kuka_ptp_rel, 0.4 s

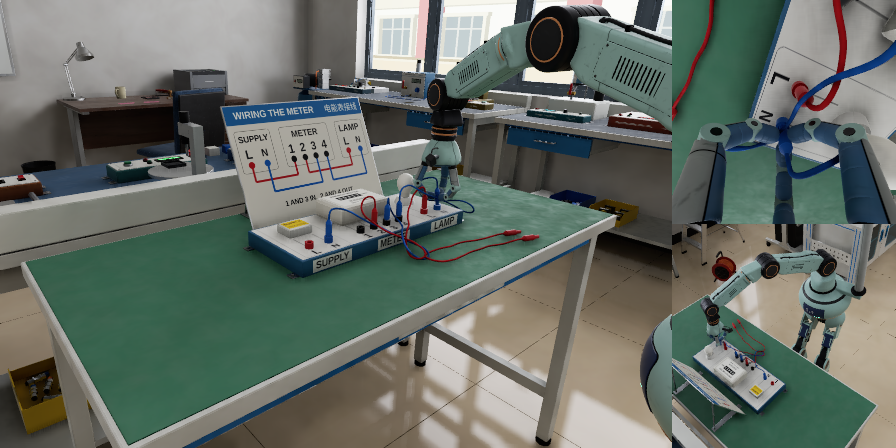R joints 26 59 51 4 63 -11, 586 -302 63, 0 0 -100, 96 -29 0, 10, tips 0 -14 132, 12 6 133, -10 6 132. Torso joints 272. Base. Camera 27 742 423, 61 -71 -35, -76 -65 2

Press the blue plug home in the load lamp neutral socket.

PTP_REL {A1 0.48, A2 -1.90, A3 3.98, A4 1.59, A5 -3.74, A6 -1.38}
GRIP(0.0)
SET_thumb({thumb_x 0.0, thumb_y 8.2, thumb_z -5.5})
SET_index({index_x -9.2, index_y -4.9, index_z -8.8})
SET_middle({middle_x 8.8, middle_y -5.9, middle_z -8.5})
